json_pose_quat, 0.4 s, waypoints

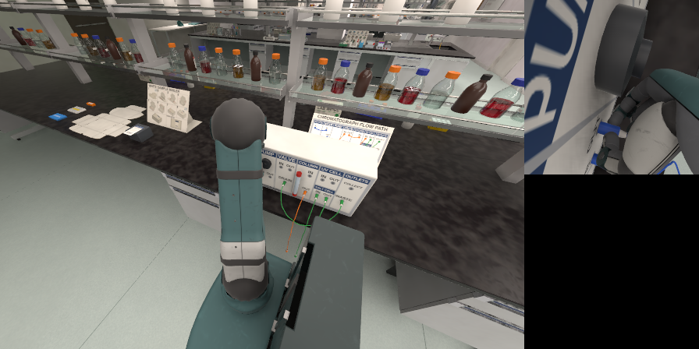R 289 -469 933, 67 -52 -52, -59 4 -80, 0, tips 15 36 105, 18 57 108, 7 45 63. Base. Head -66 46. Camera -26 101 1559, 29 -64 -72, -91 -41 0
{"arm": {"position": [0.289, -0.469, 0.933], "rotation": [0.138, -0.509, 0.709, -0.469], "gripper": 0.000, "thumb": [0.015, 0.036, 0.105], "index": [0.018, 0.057, 0.108], "middle": [0.007, 0.045, 0.063]}, "base": [0.000, 0.000, 0.000], "head": [-1.149, 0.798]}

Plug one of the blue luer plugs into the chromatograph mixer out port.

{"arm": {"position": [0.290, -0.471, 0.933], "rotation": [0.139, -0.509, 0.708, -0.470], "gripper": 0.001, "thumb": [0.015, 0.033, 0.106], "index": [0.018, 0.059, 0.108], "middle": [0.007, 0.045, 0.062]}, "base": [0.000, 0.000, -0.001], "head": [-1.147, 0.798]}
